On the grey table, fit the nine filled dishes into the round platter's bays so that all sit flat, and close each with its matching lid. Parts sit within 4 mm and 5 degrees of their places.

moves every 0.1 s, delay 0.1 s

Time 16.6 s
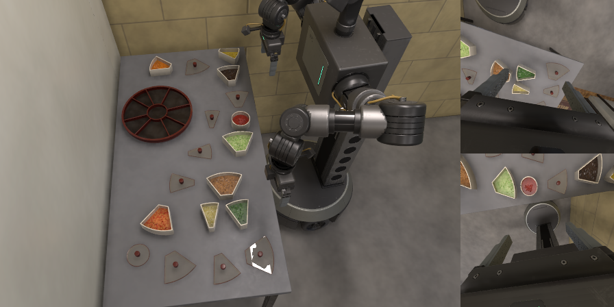C557 R535734498500600500481500598110e529654563 L536749378500600500519500402110e598667378

hold
R500498500 L500498500
R500495500e500495500 L500495500e500495500
R500489500e500489500 L500489500e500489500
R500483500e499483500 L500483500e500483499
R500479501e500479500 L500478501e500479500
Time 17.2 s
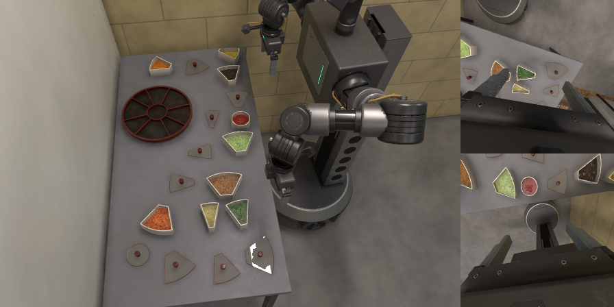C557 R534732498500600500481500598110e529652563 L536747378500600500519500402110e599665378

R501474501e502476501 L500474501e500476501
R500471500e503475501 L500471500e501474503
R500473500e502476500 L500474500e501475502
R500477500e500477500 L501477500e500477500
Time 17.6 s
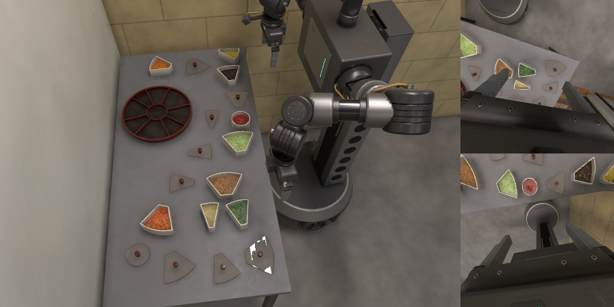C557 R534722498499600500481500598110e530643563 L536737378500600500519500402110e599656378

R500478500e500477500 L501478500e500478499
R500478500e500477500 L500477500e500477500
R501479500e499478500 L500478501e500478500
R501478501e500478500 L500477501e500478500
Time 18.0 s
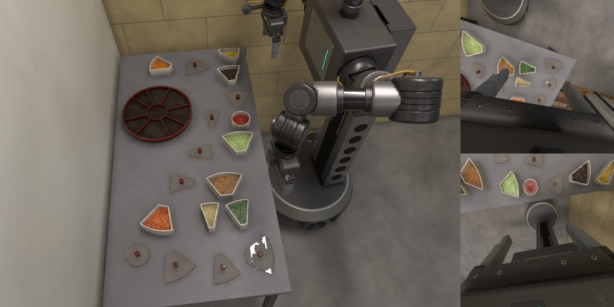C557 R534713498500600500481500598110e530633563 L536728378500600500519500402110e599647378

R500478501e500478500 L500478501e500478500
R500477501e500477500 L500477500e500477500
R500477500e500477500 L500477500e500477500
R500478500e499478500 L500478500e500478499
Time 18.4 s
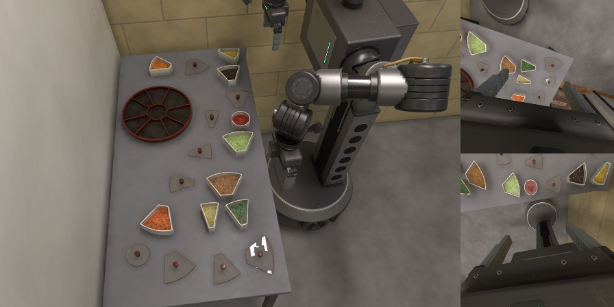C557 R535704498499600500481500598110e530625563 L536719378500600500519500402110e599638378

R500478500e499478500 L500479500e500478500
R500478500e499478500 L500479500e500478500
R500477500e500477500 L500477500e500477500
R500477500e500477500 L500476501e500477500
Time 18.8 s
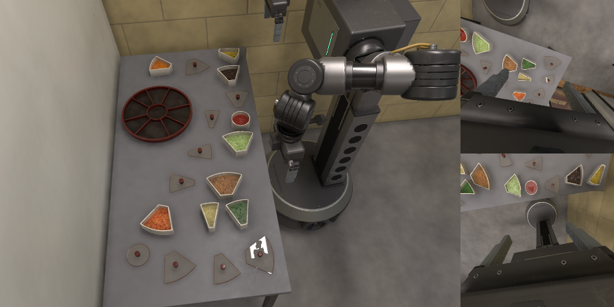C557 R534695498500600500481500598110e530616563 L536710378500600500519500402110e599629378

R500477501e500477500 L500476501e500477500
R500477501e500477500 L500477500e500477500
R500478500e500477500 L500478500e500478500
R500481500e498479499 L500481500e500479498
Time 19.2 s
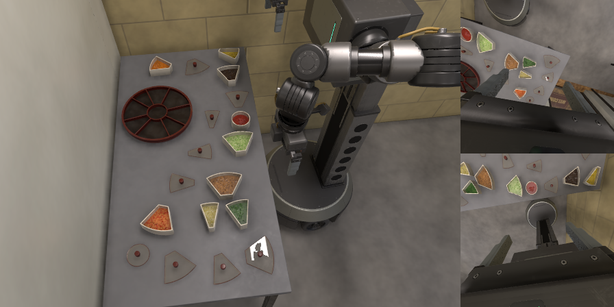C557 R534686498499600500481500598110e530606563 L536700378500600500519500402110e599619378

R500486500e496482499 L500486500e499482497
R500491500e497488499 L500491500e500489498
R500496500
hold
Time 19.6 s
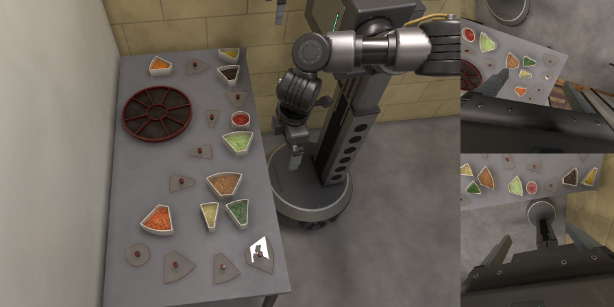C557 R535680498500600500481500598110e529599563 L536695378500600500519500402110e598613378

hold
hold
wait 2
L501500499
L501501497500500501500
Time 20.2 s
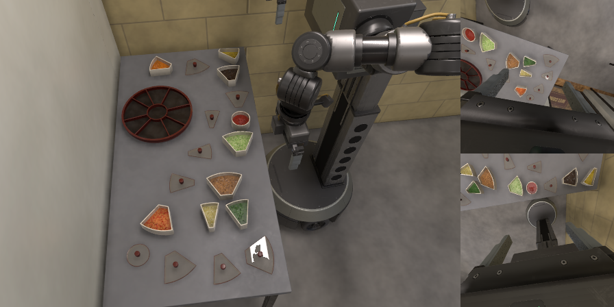C557 R535680498500600500481500598110e529599563 L536694378500600500519500402110e598612378

L503501495501500502500
L504502491501499504500
L506504488502499505500e518508491
L507507485502499506500e522511490
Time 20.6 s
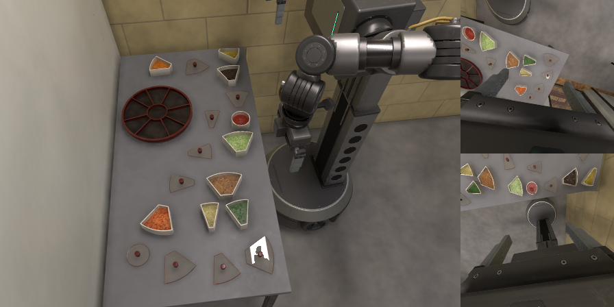C557 R534680498500600500481500598110e529599563 L537695376497600501519501402110e601614376

L507509483503499508500e526515487
L507512482503499509500e529521484
L507515482504500510500e530525483
L506520484504501510500e530531482
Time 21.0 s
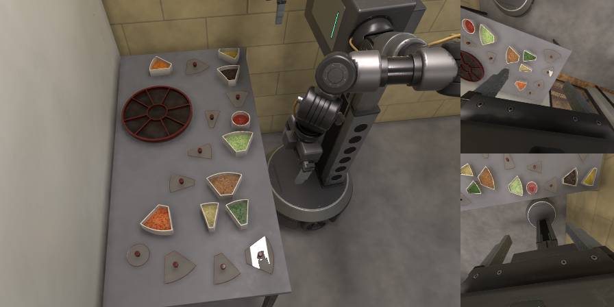C557 R534679498500600500481500598110e529599563 L539698370487599505520507402110e611620371

L504525486504502511500e529537481
L501530488505504512500e526543480
L498535492505506512500e522549480
L496542496504510511500e516553481
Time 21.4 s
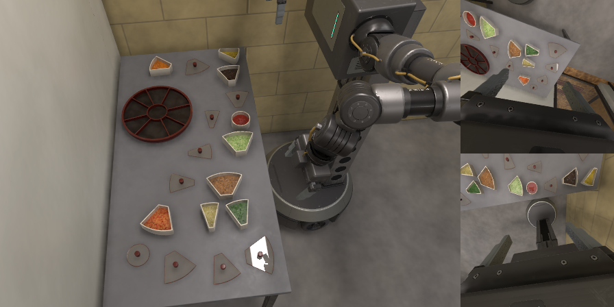C557 R535679498500600500481500598110e529599563 L541708364472595511515516403110e623634363

L493549501503515510500e509557482
L491555506501520509500e500558484
L489559512500524508500e492557486
L487560519498528508500e484555489
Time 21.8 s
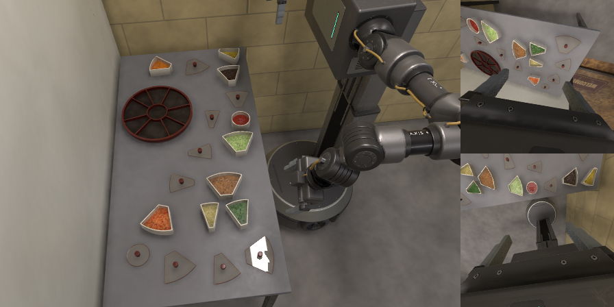C557 R535679498500600500481500598110e529599563 L539727364462590523494522403110e626657356

L485560526496532508500e476552491
L483559532495535508500e469549494
Re501500500 L482556536494537508500e463544497
L481553540492539508500e458538500
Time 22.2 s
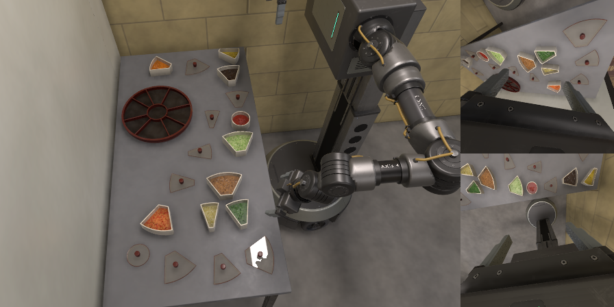C557 R535679498499600500481500598110e529599563 L533751373465587535452515414110e618677352

L479546540491541509500e451530502
L480542540490543509500e448522505
L481536537489544509500e448517508
L482531532488543509500e449510510
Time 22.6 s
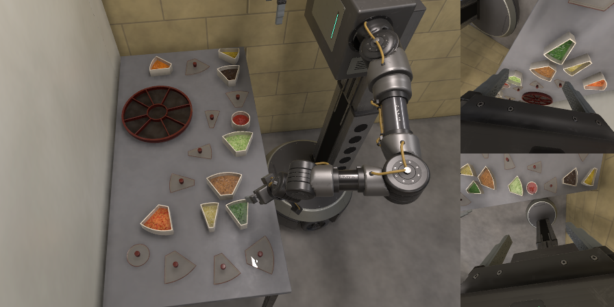C557 R535680498499600500481500598110e530599563 L525770388477588542412499453110e599690353

L484527527487543508500e450504512
L484521520487542508500e449499514
L485516513486541507500e453493515
L486512506486538506500e458489515
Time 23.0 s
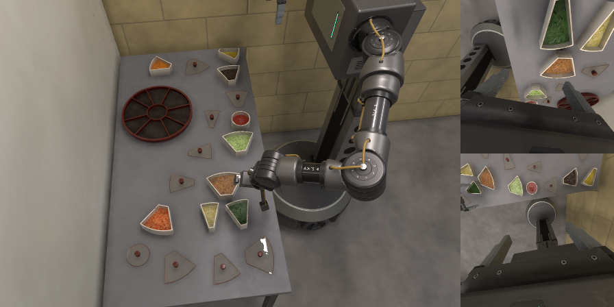C557 R534679498499600500481500598110e529599563 L518781399490593536402485511110e579693358

L486509500486536505500e459486516
L486504495486533504500e463484516
L486501492487530504500e468483515
L488498490488527503500e475483513
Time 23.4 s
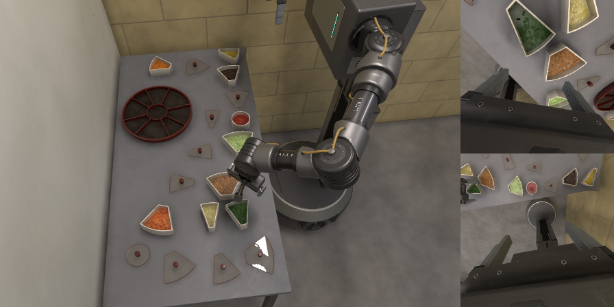C557 R534680498499600500481500598110e529599563 L512785400498598521421485560110e563688364

L489497488489523502500e479484512
L490496489490519501500e480486512
L492496490492516500500e486487510
L494496492494512500500e489492507
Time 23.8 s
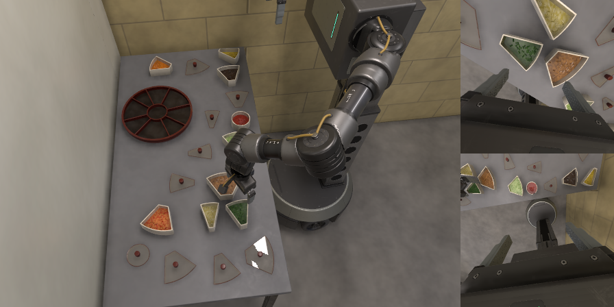C557 R534679498499600500481500598110e529599563 L507784396500600507446494584110e554682368

L496497494496507500500e495495504
Le495495503
L499500499499501500500
L500500500
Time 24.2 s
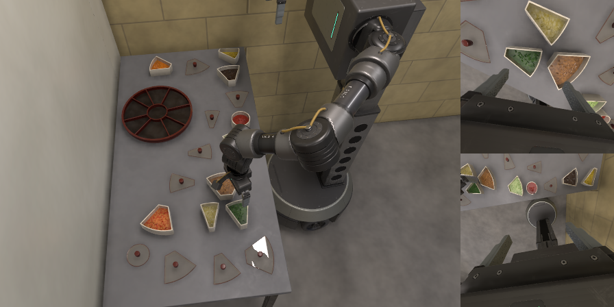C557 R534679498500600500481500598110e530599563 L506783393500600500456500590110e551679371

hold
hold
R499505499500504500460
R497512497500510500460
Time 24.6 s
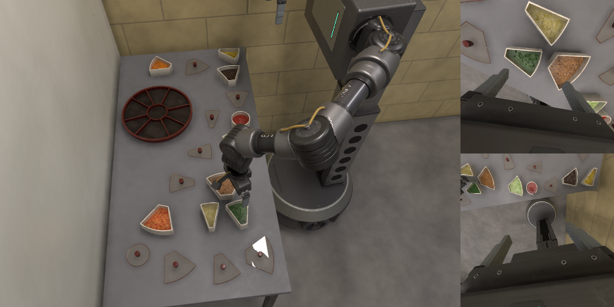C557 R534679498500600500481500598110e529599563 L505783393500600500456500590110e550678371

R495524495500519500460
R492534492500527500460
R490542491500533499460
R488546490500537499460
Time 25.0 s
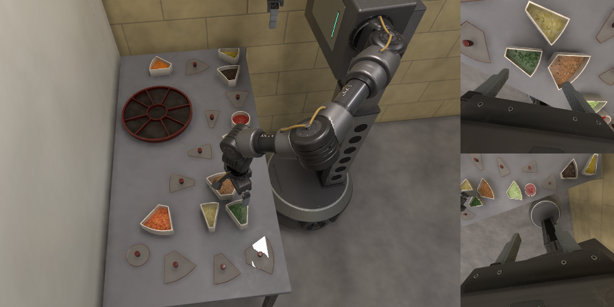C557 R533688496499600500504500600063e524604559 L506783393500600500456500590110e550678371

R488547489500538500472
R489547489500539501500
R490547490500538501500
R489547490500539500500
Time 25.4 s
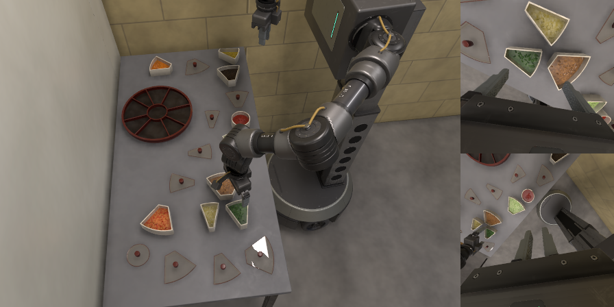C557 R528706492500600500553499585020e514616550 L505783393500600500456500590110e550678371

R488546490500538500500e483534481
R488547489500539501500e485535481
R488547489500539501500e486537482
R489547490500538501500e486539484
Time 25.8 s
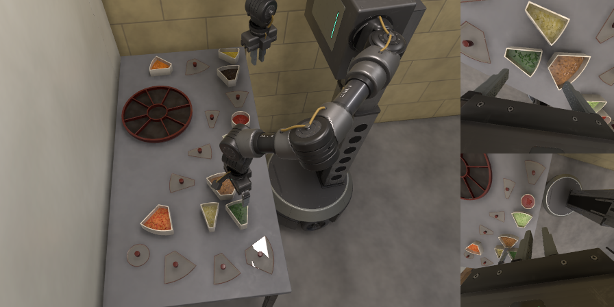C557 R523725487500600501589499546020e507630542 L505783393500600500456500590110e550678371

R489547490499538501500e488540485
R489547489499538501500
R489547489500538500500
R489547490500538500500
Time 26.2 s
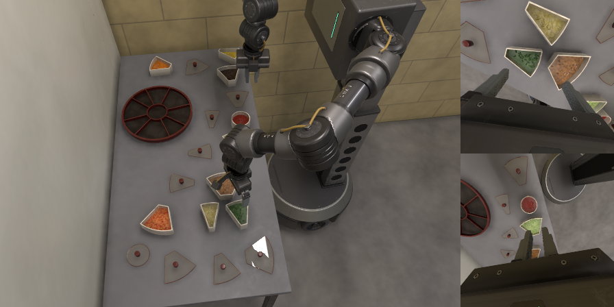C557 R519744483500600500600500495020e502647535 L506783393500600500456500590110e550679371

R489547490500538501500
R489547489500538501500
R488547489500539501500
R488547489499539501500
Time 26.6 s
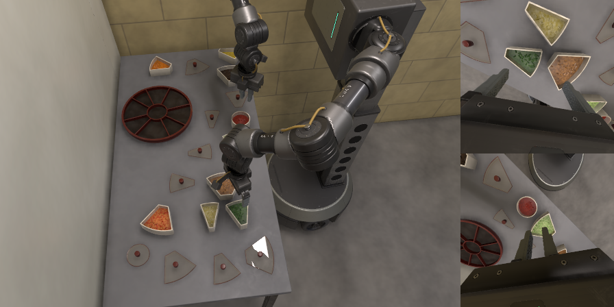C557 R514763479500600501584500445020e500664530 L505783393500600500456500590110e550678371

R488547490499538501500
R489546490499538500500
R490546490500535500500
R490543491500531501500
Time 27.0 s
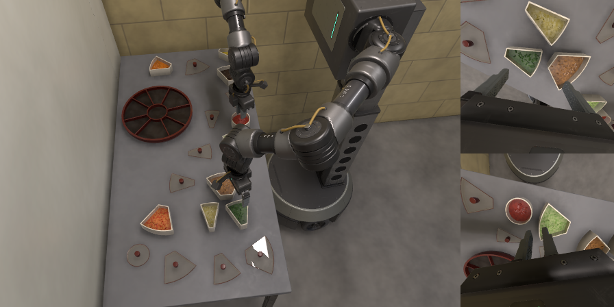C557 R510782474500600500545500410020e501683527 L505783393500600500456500590110e550678371

R494534494500521501500
R497522497499511501500e506525498
R499511499e502515503
hold
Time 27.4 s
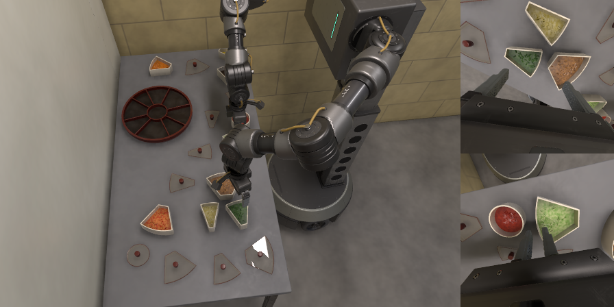C557 R507796472500600500514500401020e504696524 L505783393500600500456500590110e550678371

hold
hold
hold
R499504500
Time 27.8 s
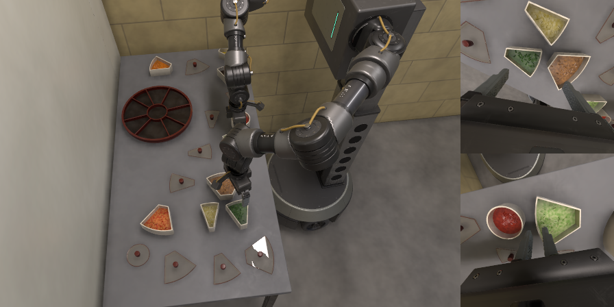C557 R507797472500600500514500401020e504698525 L505783393500600500456500590110e550678371

R499510500
R499518500
R500523499
R500521500e508520498
